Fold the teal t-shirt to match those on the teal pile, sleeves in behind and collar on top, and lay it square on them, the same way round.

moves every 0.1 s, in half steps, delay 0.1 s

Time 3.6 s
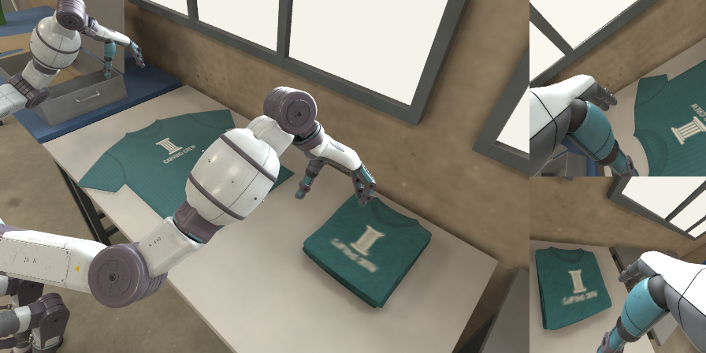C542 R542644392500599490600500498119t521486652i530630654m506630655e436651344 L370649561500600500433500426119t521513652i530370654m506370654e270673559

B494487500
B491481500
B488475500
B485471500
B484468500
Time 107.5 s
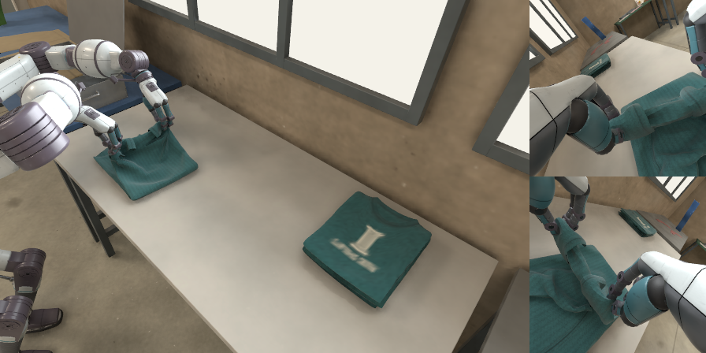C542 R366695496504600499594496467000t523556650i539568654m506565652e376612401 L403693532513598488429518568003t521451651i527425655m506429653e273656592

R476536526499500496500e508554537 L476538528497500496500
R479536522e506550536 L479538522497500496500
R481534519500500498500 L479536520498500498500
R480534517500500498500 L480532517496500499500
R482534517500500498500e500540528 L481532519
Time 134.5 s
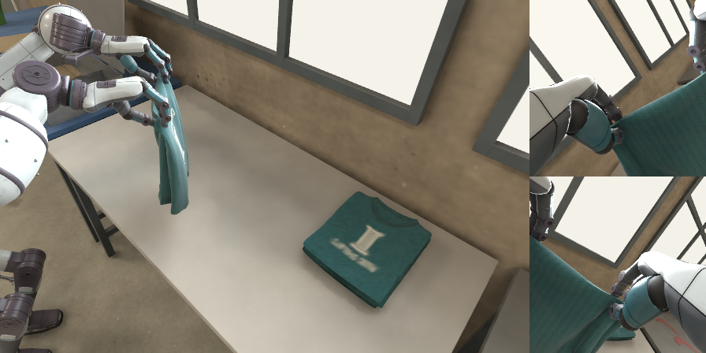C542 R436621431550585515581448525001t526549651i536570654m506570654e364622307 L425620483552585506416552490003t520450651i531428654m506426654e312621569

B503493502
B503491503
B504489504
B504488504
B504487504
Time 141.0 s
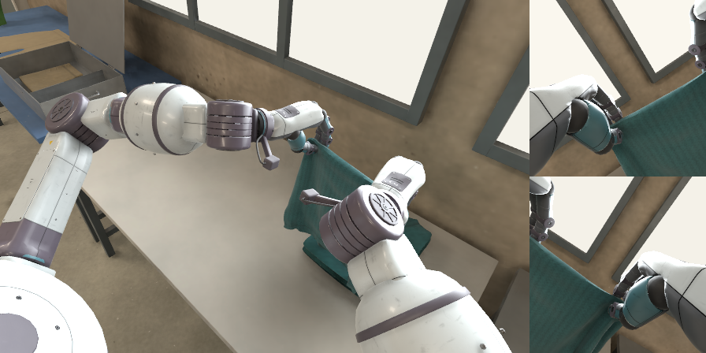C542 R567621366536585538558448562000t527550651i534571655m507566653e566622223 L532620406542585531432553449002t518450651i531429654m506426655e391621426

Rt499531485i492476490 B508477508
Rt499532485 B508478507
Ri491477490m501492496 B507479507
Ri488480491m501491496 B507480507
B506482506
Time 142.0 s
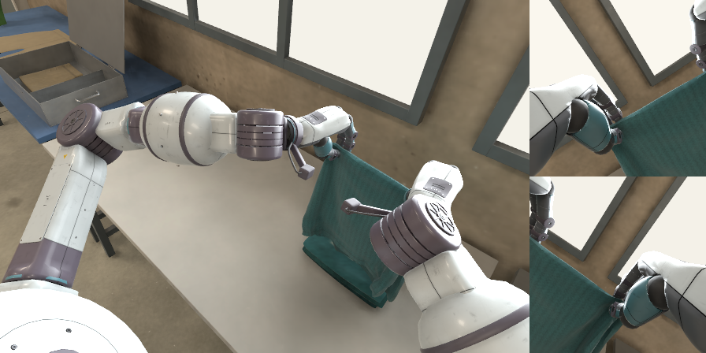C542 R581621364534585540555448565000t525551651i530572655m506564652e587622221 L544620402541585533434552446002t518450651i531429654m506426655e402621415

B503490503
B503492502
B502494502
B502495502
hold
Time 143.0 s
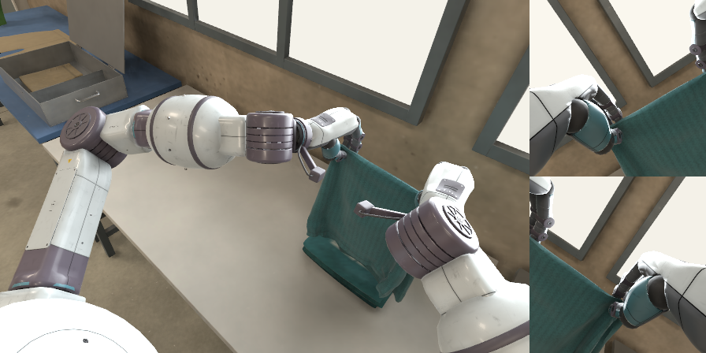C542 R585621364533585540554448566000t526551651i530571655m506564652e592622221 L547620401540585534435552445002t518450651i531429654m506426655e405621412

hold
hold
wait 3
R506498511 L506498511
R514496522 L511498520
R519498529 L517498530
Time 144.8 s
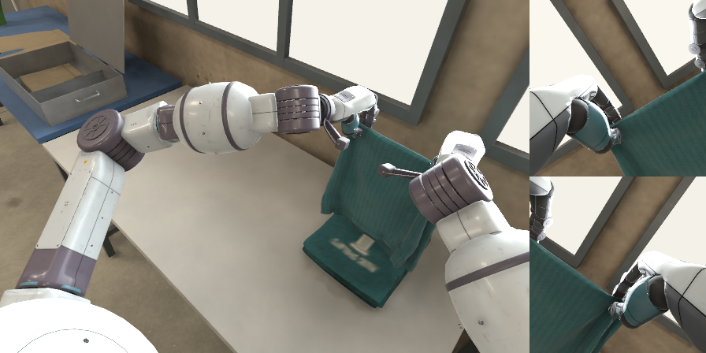C542 R599619386533585541553447566000t526551651i530571655m506564652e591622238 L561618423540585535436553445003t516450651i527428654m507425655e414623412

R540498548 L538498549501500496500e528502498
R540496548 L540498550
R542498548 L540500550
R542500546504500497500 L542500548504500497500
R544502546 L542500548
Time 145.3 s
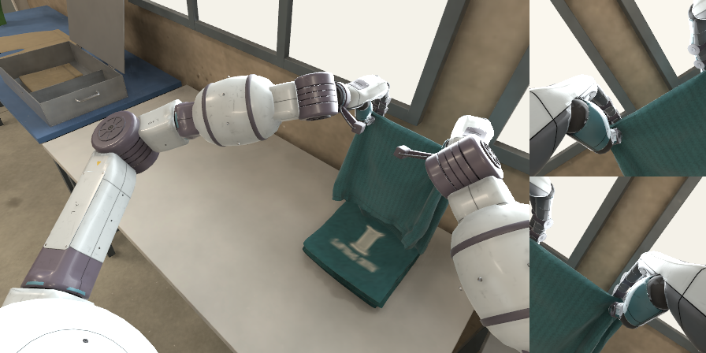C542 R609619399534584542552446566000t526551651i530571655m506564652e589622249 L572618436541584535436554445003t516450651i527428654m507425655e423624411

R544500546504500497500 L542500546e537500492
R541498544 L541502544
R539500542 L539502542503498495500
R539502540504500497500 L539502540
R539504540 L537504539
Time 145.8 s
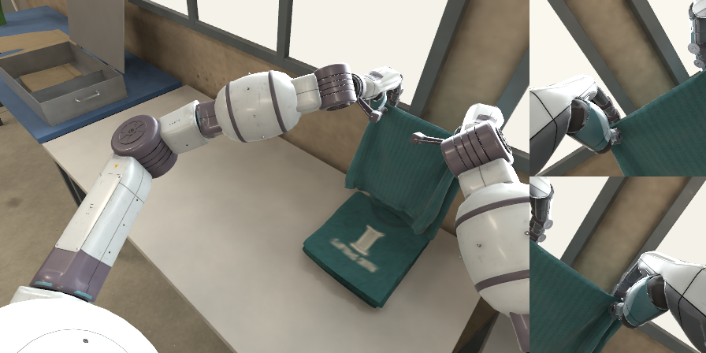C542 R621619411534583543552445565000t526551651i530571655m506564652e586623260 L583618448542583536437555446003t516450651i527428654m507425655e434625409

R538502536 L536502537e539500488
R534500533504500497500 L534502535504500497500e537498488
R533500529 L531500531
R531502527 L529504528
R528502526 L528502526502500498500
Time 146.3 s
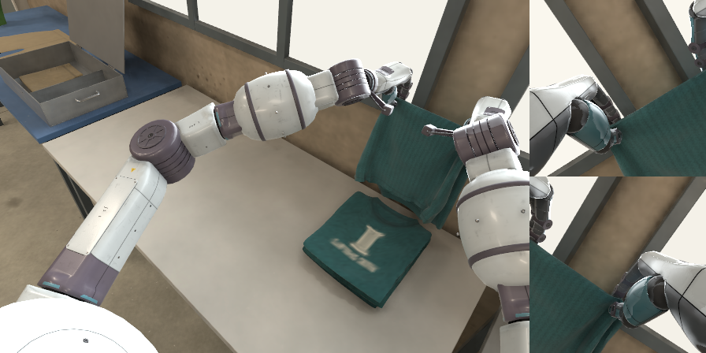C542 R631620421535582544551443564000t526551651i530572655m506564652e583625270 L593619458543582537438557446003t516450651i527428654m507425655e445626405

R526502522502502498500 L526504522
R521502519 L521502519
R512500510 L512500510
hold
hold
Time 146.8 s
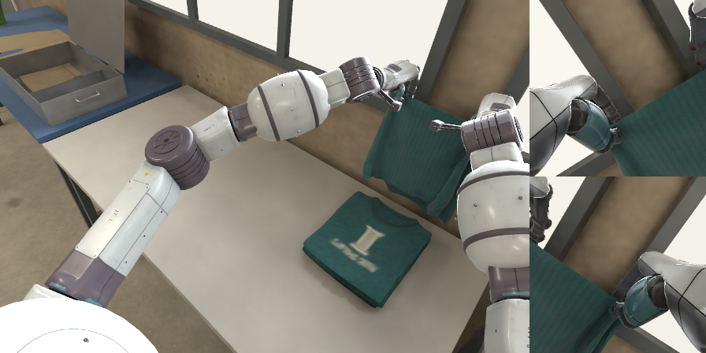C542 R637621426536582545551443564000t526551651i530572655m506564652e579626278 L599620463543582537438557446003t516450651i527428654m507425655e452627402

hold
hold
hold
hold
hold
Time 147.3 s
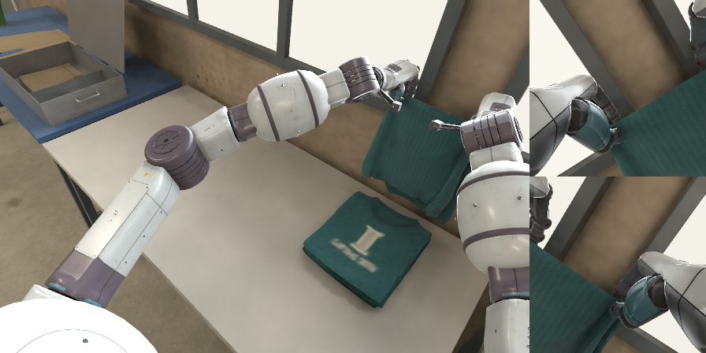C542 R637621426537582545551442564000t526551651i530572655m506564652e579626277 L599620463544582538438558447003t516450651i527428654m507425655e452627403

L498498500
hold
hold
hold
hold
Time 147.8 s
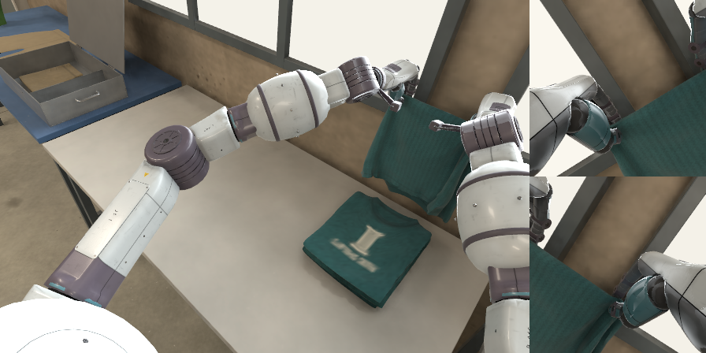C542 R637621426537582545551442564000t526551651i530572655m506564652e579626277 L599620463544582538438558447003t516450651i527428654m507425655e452627403

hold
hold
hold
hold
hold
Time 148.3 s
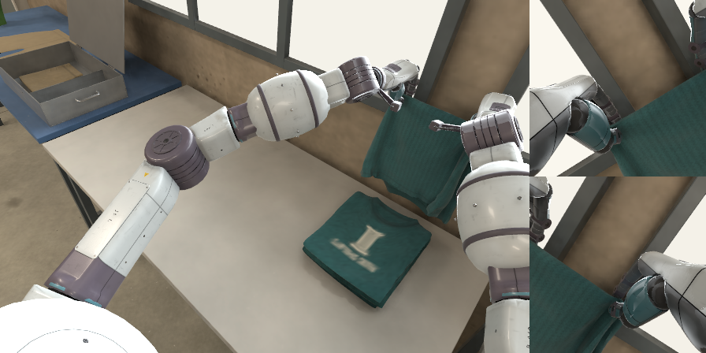C542 R637621426537582545551442564000t526551651i530572655m506564652e579626277 L599620463544582538438558447003t516450651i527428654m507425655e452627403

hold
hold
hold
hold
hold
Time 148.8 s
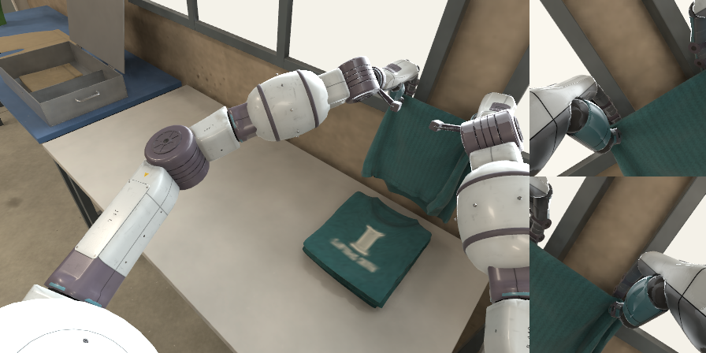C542 R637621426537582545551442564000t526551651i530572655m506564652e579626277 L599620463544582538438558447003t516450651i527428654m507425655e452627403

hold
R500510500 L500510500
R500520500 L500520500
R500526500 L500528500
R500528500 L498528500e491508508
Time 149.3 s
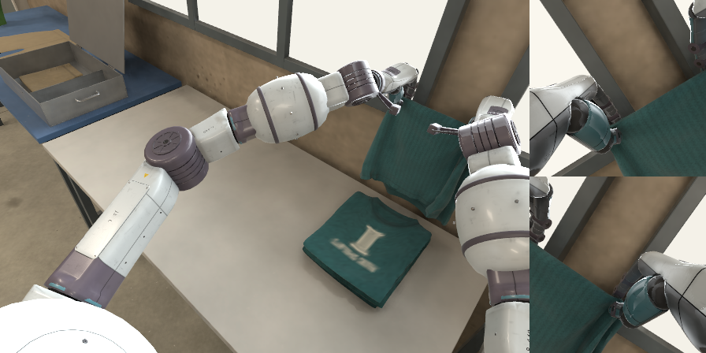C542 R636624426537582545551442564000t526551651i530572655m506564652e580627277 L599622463544582538438558447003t516450651i527428654m507425655e452628403

R500530498 L498530500e487508506
R499532496 L498532498
R497536494 L495538495
R495540493 L493538495
R491540491 L491538491
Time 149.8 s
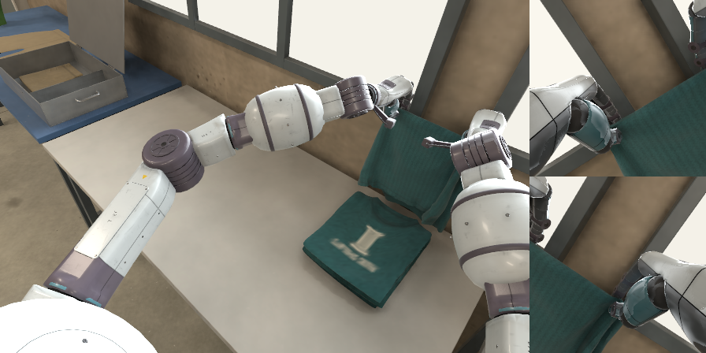C542 R636633426537581545551442563000t526551651i530572655m506564652e582631275 L598632462544582538438558447003t516450651i527428654m507425655e449631405

R488538486 L486538486
R483538480 L483538480
R480536479 L479536481e466512514
R478534477 L478536477
R476534476498498502500 L476534476
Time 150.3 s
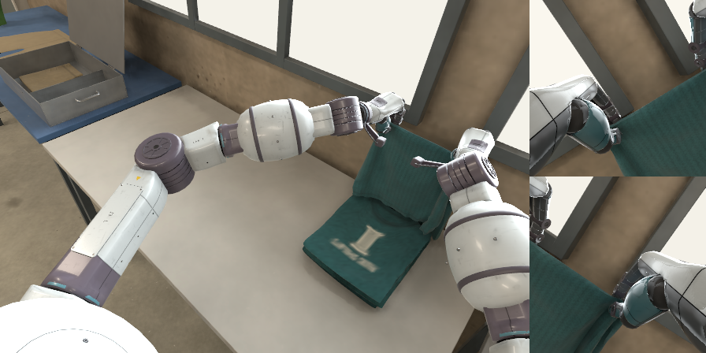C542 R632643421537581545551442563000t526552651i530572655m506564652e587636268 L594642458544581538438558447003t516450651i527428654m507425655e442637409

R476536474 L476536474498500502500
R476534474498500502500 L474532476
R476532474 L476530474
R476530474 L474530476
R476530476 L476530476498500502500e475510508
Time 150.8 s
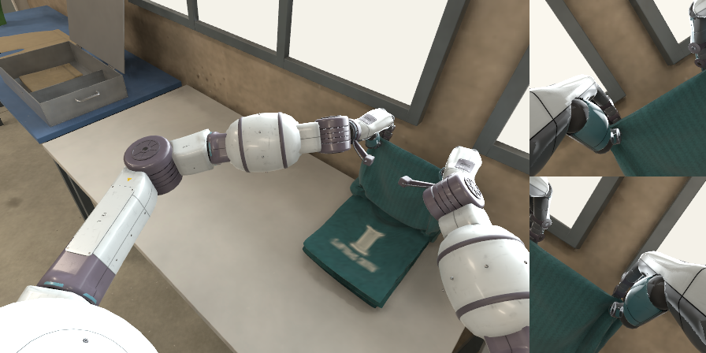C542 R625652414536582545551443564000t526551651i530572655m506564652e591640260 L587651451543582538438557446003t516450651i527428654m507425655e434641412

R476530477e508508476 L476528477e471502507
R478528477498500502500 L478528477
R480522477 L478524477498500500500
R480528479496500503500 L478526479
R483524480 L483524480498500502500
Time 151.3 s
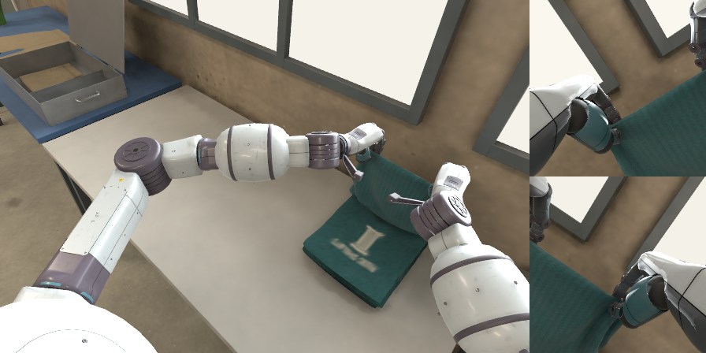C542 R619659408535582544552443564000t526551651i530572655m506564652e593644253 L581658445543582537438557446003t516450651i527428654m507425655e427644414

R483522482 L483524484
R485520484 L483520484498500502500
R488516486498500500500 L486516486
R488514488 L488514488
hold
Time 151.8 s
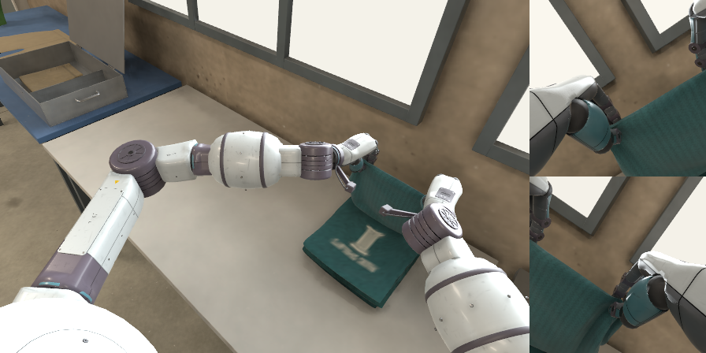C542 R615664404535583543552445565000t526551651i530572655m506564652e594646249 L577663441542583536437555446003t516450651i527428654m507425655e422647415

R498504498 L498504498
hold
hold
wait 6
R495504495 L495504497
R491510491 L491510491
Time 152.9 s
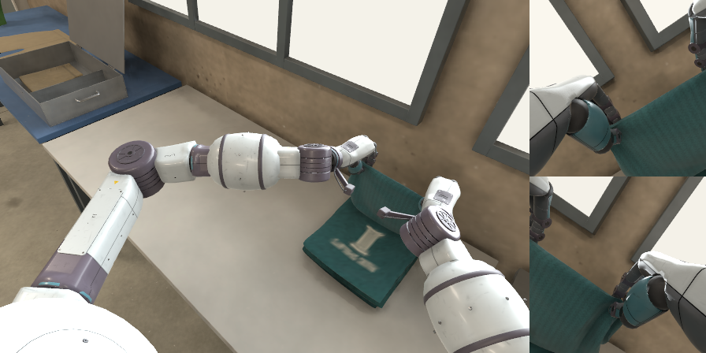C542 R614665403535583543552445565000t526551651i530572655m506564652e595647248 L576664440542583536437555445003t516450651i527428654m507425655e422648416

R488514488 L486516488e488500502
R488516488 L486516488498500500500
R486518486 L486516486
R483520484498500502500 L483518484
R483520484 L481520485
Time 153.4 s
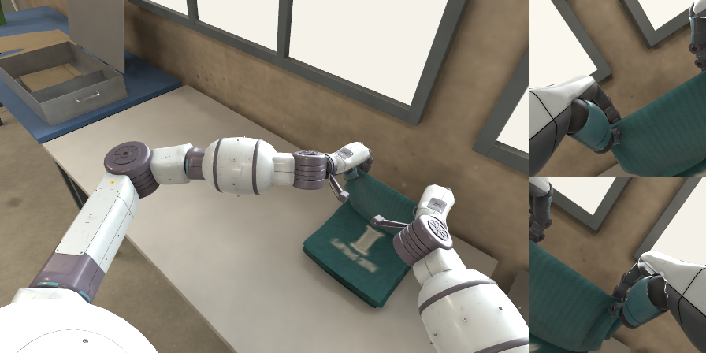C542 R610670400535583543552445565000t526551651i530572655m506564652e595649246 L573669437542584536437555445003t516450651i527428654m507426655e418649416

R481520485 L481520485
R481522483 L481522483500500502500
R479524481 L479524481
R478526479 L479524481
R478526479498500500500 L476526479e480504501
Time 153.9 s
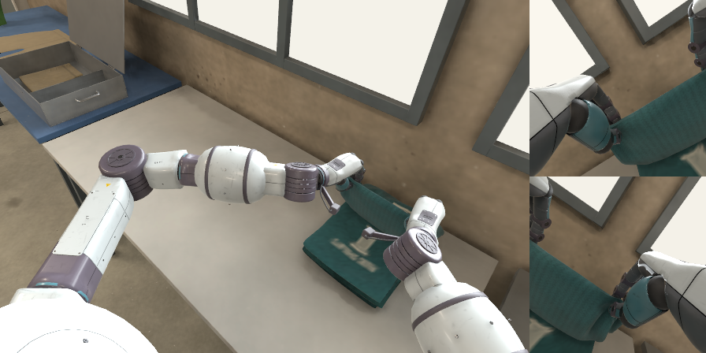C542 R605676395534584543553446565000t526551651i530572655m506564652e596652242 L567675432541584536436554445003t516450651i527428654m507426655e414652417

R478528479 L476526479498500500500
R478526477 L476526477
R476530476498500502500 L476530477498500502500
R476530477 L478530477
R476530477 L476530476
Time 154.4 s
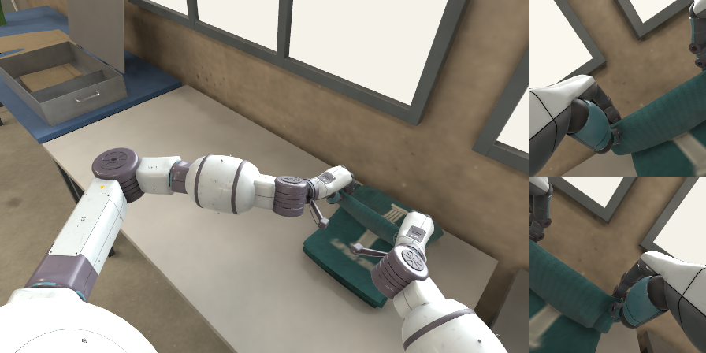C542 R599683389533585542553447566000t526551651i530572655m506564652e597655237 L561682426541584535436554445003t516450651i527428654m507426655e408655417

R476528476 L474528476498500502500
R476528476498500500500 L476528477e484506501
R478530475e502506486 L478530475e486506500
R478530475498500502500 L478530475498498502500
R478528475498500502500 L476528477
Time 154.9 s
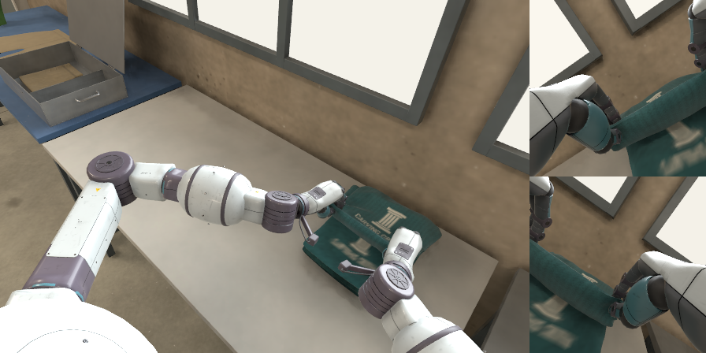C542 R592691383533585541553447566000t526551651i530572655m506564652e597659233 L555690420540585534436553444003t516450651i527428654m507426655e404658417

R478528477496500503500 L476528477498500502500
R478528477 L476528477
R478528477 L478528477498500502500
R478528477 L480526477e488506500
R480524479498500502500 L480524479498500502500e488504500
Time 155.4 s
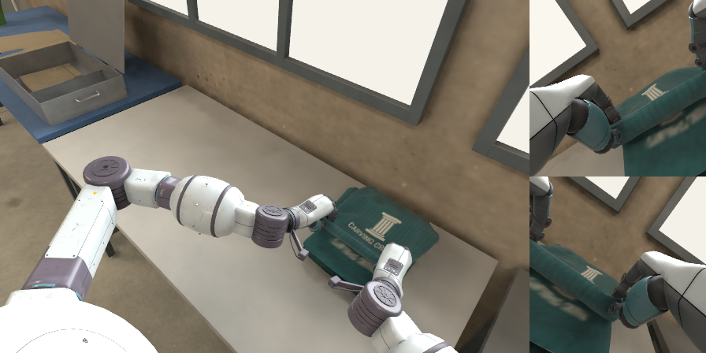C542 R586698377532586540554449567000t526551651i530572655m506564652e598662230 L549697414538586534435551444003t516450651i527428654m507426655e400662417

R478524479 L479524481e489506498
R481524481496500501500 L481524481498500502500
R481522481 L483522480
R483520482498500502500 L483520480498500502500
R485518484498500502500 L483518482
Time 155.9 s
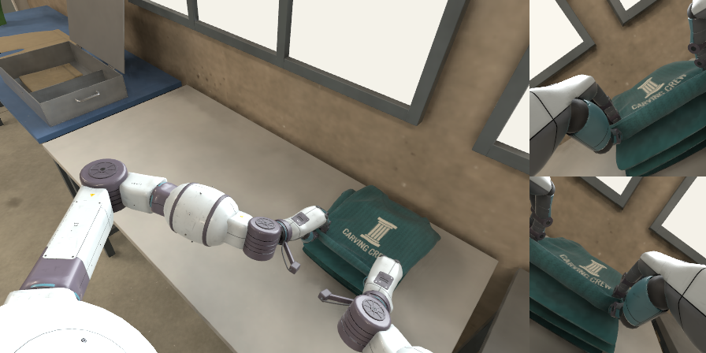C542 R581705372531587538554450568000t526551651i530572655m506564652e597665227 L543704409537587533434550443003t516450651i527428654m507426655e397664417

R485516484 L483516484498500502500
R485516484 L486516486m500515494
R486516486498500502500 L488514488
R488514490 L488514490498500502500
R493510493 L493510493
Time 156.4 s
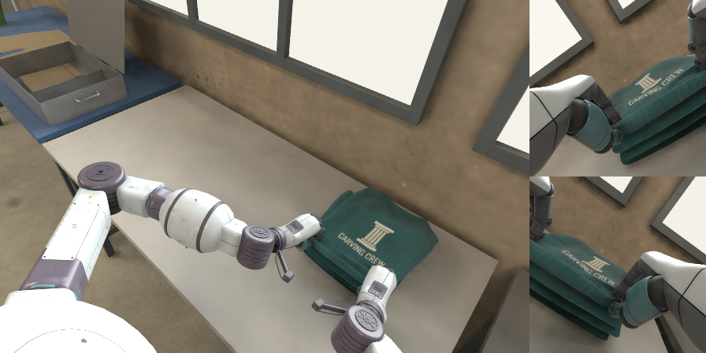C542 R577708368530587538555451568000t526551652i530572655m506565653e597667225 L540707405537587532434549443003t516451651i527428654m506426655e395666417

R497510496
L500508500
hold
hold
R500504500t501532485i498472488 L500504500t509469486i502522491m500514494e500492502
R500500500t499524490i499478491m500495497 L500500500498500500500t508473489i502520493m500513495
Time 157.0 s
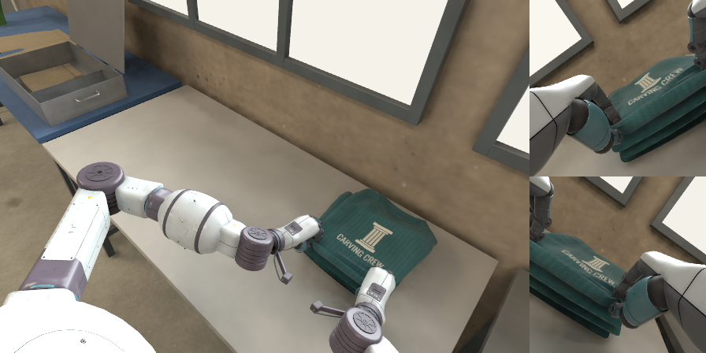C542 R577708367531587538555451568000t526551652i530572655m506565653e597667224 L539707404536587532434548443003t516451651i527428654m506426655e394667416

R500500500t497506498i498491497m500503500 L500498500t507480493i503515495m500510496
R500500500t495496501i497497499m500505502 Lt506494498i503506498m501505498
R500500500t495490501i498502499m500509502 L498500498t504506501i502497500m500499499
R500498500t496493501i499499499m500505502 Lt504505501i500499500m500501500
Rt496491501i499502499m500507501 L500498500t503508501i500495500m500497500
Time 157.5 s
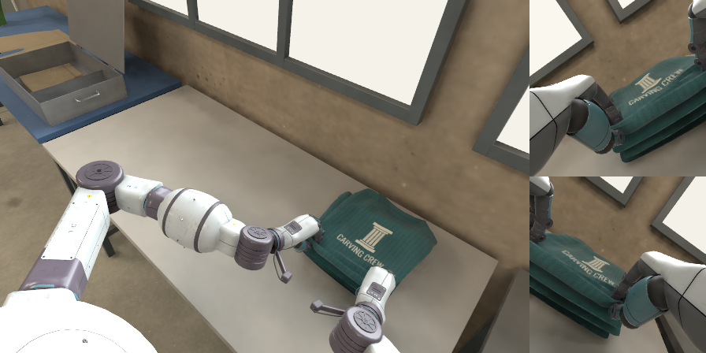C542 R576708367530588538555452568003t523548653i530572655m506570654e597667224 L539707404536588531434548443006t519454652i530428654m506427654e394666417

R500498500t498495501i500501499m500502500 L500498500t502506501i500497500m500498500
Rt500495500i500505499m500504499 L500498500t502509500i500494500m500494499
R500496498t501500499i500502500m500500499 L500498500t501505500i500499500m500497500
Rt501498500i500504501m500503500 L500496500t500506500i500497500m500496500
R500496498 L500496498t499501500i500498500
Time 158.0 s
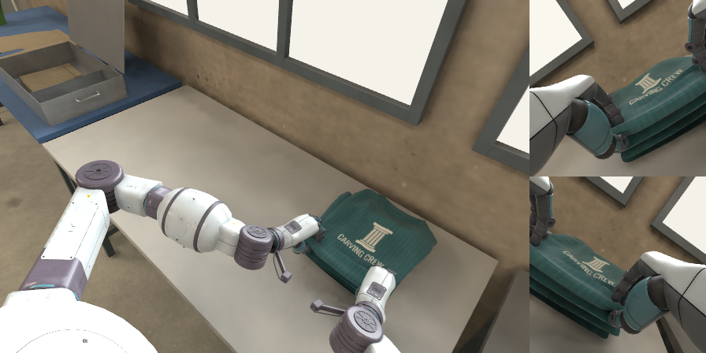C542 R576707367530588538555452568017t521539653i529576654m506576654e598667224 L539706404536588531434548442022t523464653i530422654m506422654e394665417

Rt500495500i500505500m500506500 Lt499503500i500494500m500495500
R500498500t500499500i500501500m500502500 L500498500t499500500i500497500m500498500
R498498500t500496500i500504500m500504500 L500498500t499504500i500495500m500495500
Rt501499500i500501500m500501500 L500496498t499501500i500498500m500498500
R500496498t501495500i500505500m500504500 Lt500505500i500495500m500495500
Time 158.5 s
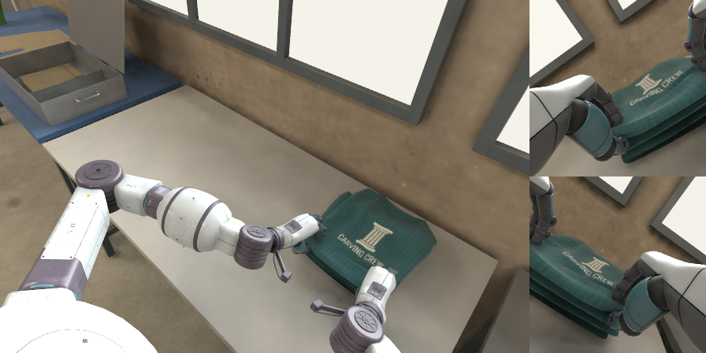C542 R576706366530588538555452568024t521536653i529580655m506580654e598666224 L538705404536588531434548442029t522467653i530417654m506417654e394665417

Rt500499500i500501500m500501500 L498498498t500501500i500499500m500499500
R500498498t500496500i500504500m500504500 L498498500t500505500i500496500m500496500
R498498500t500494500i500506500m500506500 L498496500t500506500i500495500m500495500
R498490498t500491500i500508500m500508500 L498490498
R495484497m500506500e502486498 L497484494
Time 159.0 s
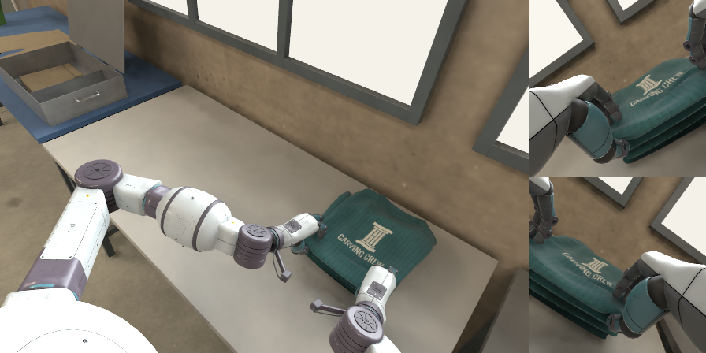C542 R576706366530588538555452568034t521531653i529585654m506586654e598666224 L538705403536588531434548442040t521472653i530412654m506411654e393665417

R493476493e502480498 L495476493
R492468491t500499500 L492468491i500499500
R491460491 L491460491e494476501
R490458489t500499500i500501500m500501500 L491458491t500501500i500499500m500499500e492474501
R496466490496500503500i500502500m500502500 L489466496498500502500t500501500i500499500m500498500
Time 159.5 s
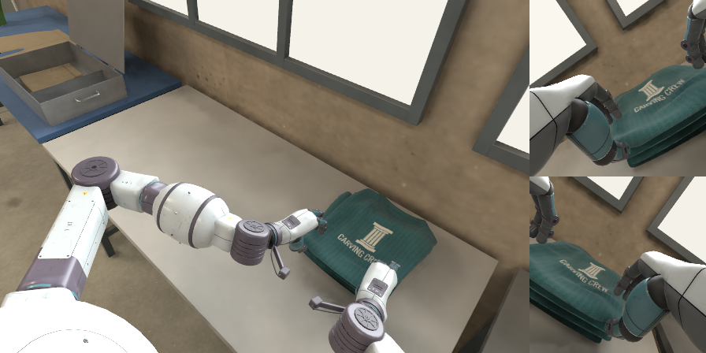C542 R574699365530588538555452568047t521524653i529591655m506592654e598662223 L537698401536588531434548443047t521476653i530408654m506409654e392661417

R503476491494500503500 L490476502497500505500t500502500i500499500
R507478491493500505500t500497500i500503500m500502500 L491478508495500507500t500503500i500498500m500497500
R508476489493500505500t500498500i500501500 L489476508493500507500t500502500m500499500
R510472486491500508500t500496500i500503500m500503500 L485472508491500509500t500503500i500496500m500497500
R510468484491500508500t500499500i500501500m500501500 L483468509491500509500t500501500i500498500m500499500
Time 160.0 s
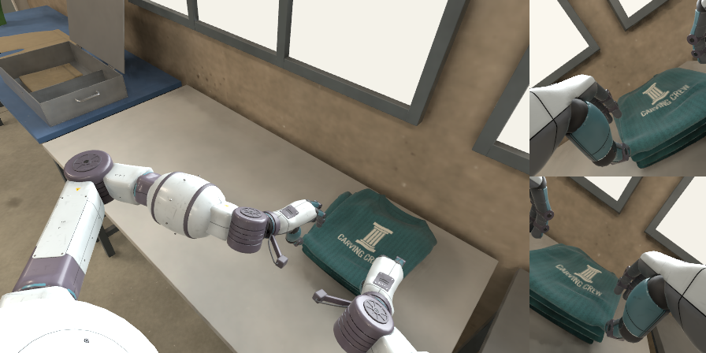C542 R575691362527590534557457570052t521522653i530594655m505594654e598656221 L534690402533590528432543441052t521478653i530406654m506406654e390657417

R509466482491500508500t500496500i500504500m500504500 L483464509491500509500t500504500i500496500m500496500e488472498
R509464482489500508500t500499500i500501500m500501500 L483464511491500509500t500501500i500499500m500499500e489466496
R509464482487502510500t500496500i500504500m500504500 L482464511491500509500t500505500i500496500m500496500
R512462484489502510500t500499500i500501500m500501500 L482462511491500509500t501501500i500499500m500499500
R511466482487500510500t500496500i500504500m500504500 L480466511490500512500t501505500i500496500m500496500
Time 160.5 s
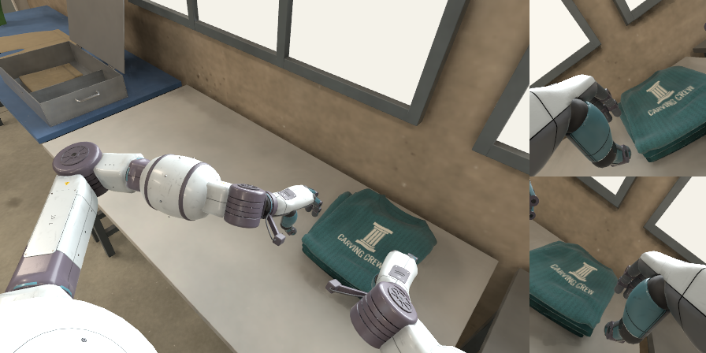C542 R577682357520595525560468573058t521519653i530597655m505598655e597648218 L529681404525594521429533438058t521481653i530402654m506402654e387649416

R513462482487500508500t500499500i500501500m500501500 L482462513490500512500t500501500i500499500m500499500
R513462482489500508500t501496500i500504500m500504500 L483462511490500512500t500504500i500496500m500496500
R509464482489500508500t501499500i500501500m500501500 L482464511492498511500t500501500i500499500m500499500
R512464484489502508500t500496500i500504500m500504500 L483464509491500509500t500504500i500496500m500496500
R510468486491502508500t500499500i500501500m500501500 L483470511491500509500t500501500i500499500m500499500
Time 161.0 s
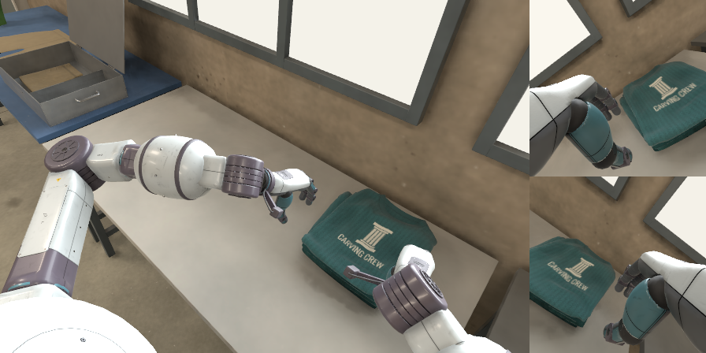C542 R580673352513598515562480576066t521515653i530601655m505602655e597643215 L523672407515598513426520436067t521486653i530398654m505398654e385644415

R510472488491500508500t500495500i500504500m500504500 L485472510493500509500t500504500i500496500m500496500
R508476487491500508500t500499500i500501500m500501500 L489474508493500507500t500501500i500499500m500499500e501478496
R506478489493500505500t500495500i500504500m500504500e497480496 L491478506495500507500t500504500i500496500m500496500e504484497
R505480491494500503500t500493500i500506500m500506500e498482498 L491480506495500505500t500507500i500494500m500493500e502490498
R503486495t500493500i500507500m501507500 L494488503i500493500
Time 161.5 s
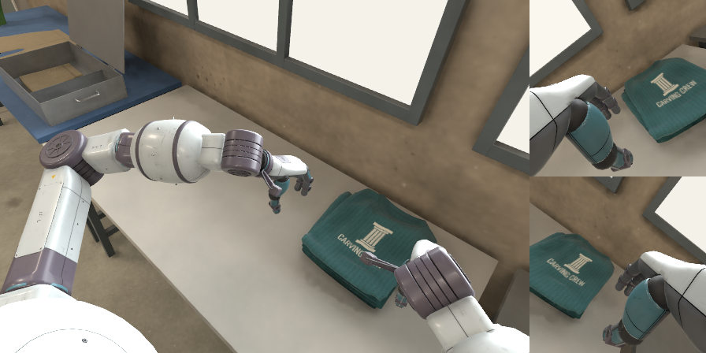C542 R582666348506600508563490577073t521511653i530604655m505605654e596638215 L519665409507600506425510435073t521489653i530395654m505395654e385640415

hold
hold
L500500500
R500500500500500502500 L500500502t500499500i500501500m500501500
L509500509500500502500
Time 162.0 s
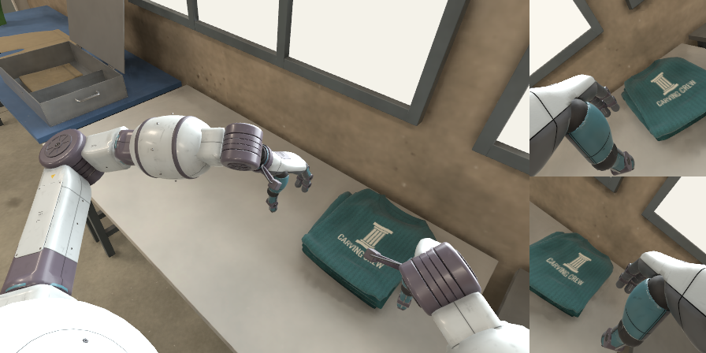C542 R582664347505600506563492577086t521505653i530611655m506612654e596637215 L518663409506600505425508435086t521495653i530388654m505389654e385639414

L523500517t500498500i499502500m500502500
L531502519t500497500i499503500
L534504523t501490500i500507500m500503500
L534504525498500500500t500498500i500503500
L537504529498500502500t500492500i500506500m500504500e533496503
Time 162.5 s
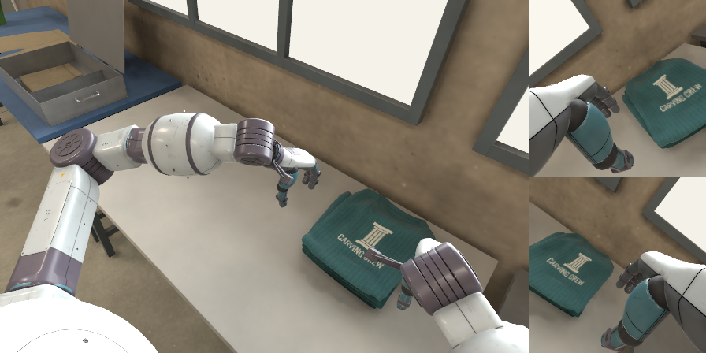C542 R582664347505600506563492577086t521505653i530611655m506612654e596637215 L525663414505600505425507435076t522489653i530394654m505391654e391639415

L541506530t500501500i500501500m500501500e539494502
L545506529t500499500i500502500m500504500e539496502
L547510531500502500500t500497500i500503500m500502500e541500502
L548508533498502500500t500488500i500508500m500504500
L550512533t500498500i500503500m500502500
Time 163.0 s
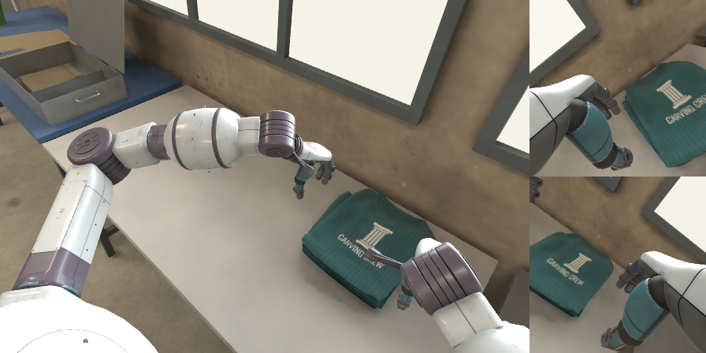C542 R582664347505600506563492577086t521505653i530611655m506612654e596637215 L537665422503600503424505435068t522486653i530398654m505396654e401638416

L552512534500500500500t500499500i500503500m500505500
L554516534500500502500t500501500i500501500m500505500
L554516534500500502500t500498500i500503500m500505500e550496496
L554518534t500496500i500504500m500505500
L554516536500502500500t500494500i500504500m500502500
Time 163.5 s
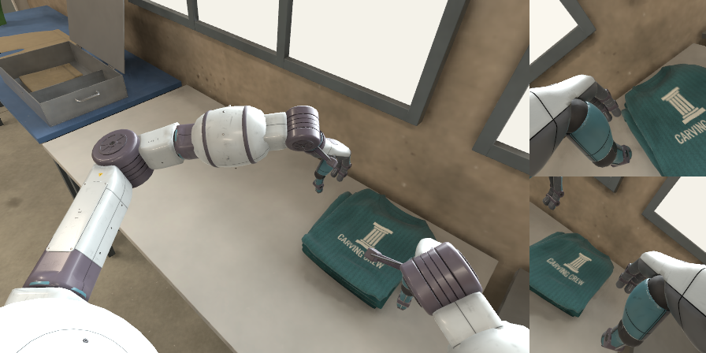C542 R582664347505600506563492577086t521505653i530611655m506612654e596637215 L551669431501600501424502436058t522481653i530403655m506402655e415639415

L556520534498502502500t501482497i500512498m500506498
L556520534t500499500i500502500m500502500
L556520532500500500500t499500500i500503500m500504500
L553520530t499502501i500501501m500503501e551502488
L551520530m500504500
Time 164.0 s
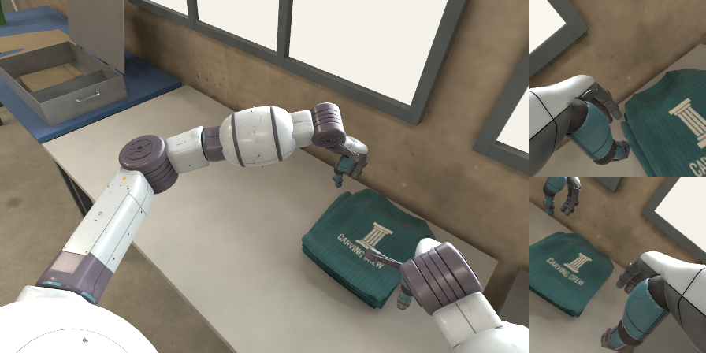C542 R582664347505600506563492577086t521505653i530611655m506612654e596637215 L566674440500600499423499436045t521474653i530410654m506407654e431641413

L549522529t500496500i500504500m500505500
L547526527t500496500i500504500m500505500
L547526525t500496500i500504500m500504500
L544528523t500496500i500504500m500505500
L542528522t500496500i500504500m500505500
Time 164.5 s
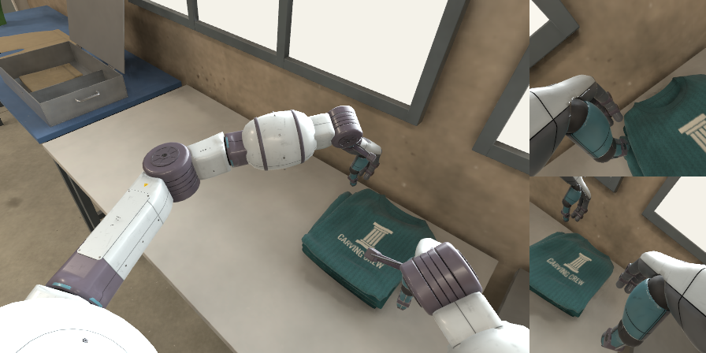C542 R582664347505600506563492577086t521505653i530611655m506612654e596637215 L579680447500600500423499436033t521469653i530416654m506414654e445644409

L540526520t500496500i500504500
L535526517t500496500i500504500m500505500
L533526515t500496500i500504500m500505500e540506483
L531524515t500496500i500504500m500505500
L526520512t500498500i500501500m500501500
